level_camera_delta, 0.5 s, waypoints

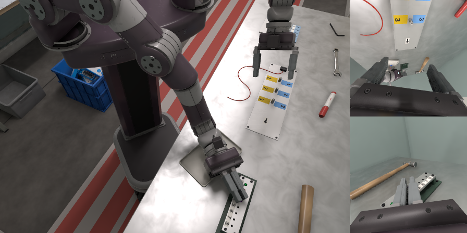R 165 633 190, 38 11 -92, -92 0 -38, 8. L 303 538 542, -2 78 -63, 82 -35 -46, 94. Camera 691, -1 82 58, 100 1 0

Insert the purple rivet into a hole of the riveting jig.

R499504500500500500499 L500500500
